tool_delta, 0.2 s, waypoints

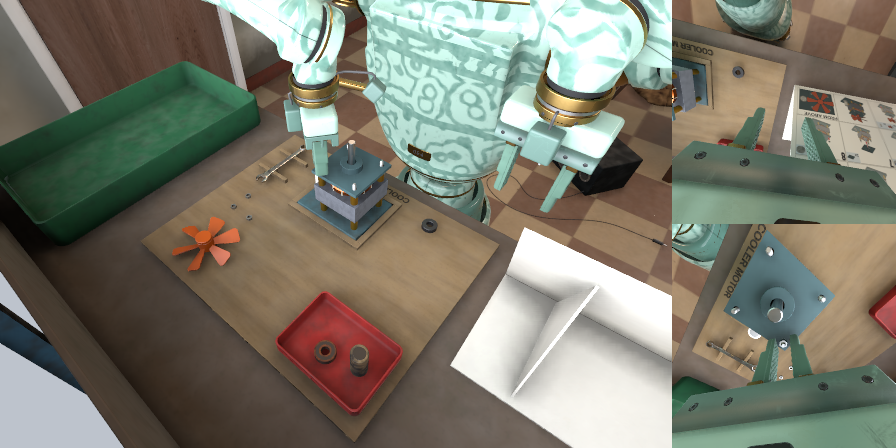R -40 423 491, 0 100 0, 17 0 -99, 18. L 234 364 359, 0 100 0, 76 0 -65, 52. Base. Camera 1375, -2 76 65, 100 3 0

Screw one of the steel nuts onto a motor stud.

R499500500500500420500 L500499499499500500500 B500500500
